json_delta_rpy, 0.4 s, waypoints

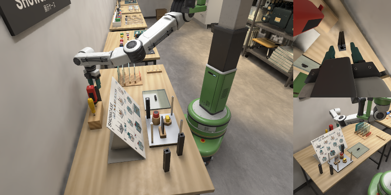R 877 -176 159, 0 0 -100, 63 -78 0, 52. Base. Camera 963 850 768, -33 -73 -60, -90 44 -4

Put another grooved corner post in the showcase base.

{"arm": {"position": {"x": 0.1, "y": 0.3, "z": -17.1}, "rotation": {"roll": -0.2, "pitch": 0.4, "yaw": 0.0}}, "base": {"forward": 0.4, "left": 0.2, "turn_left": 0.0}}
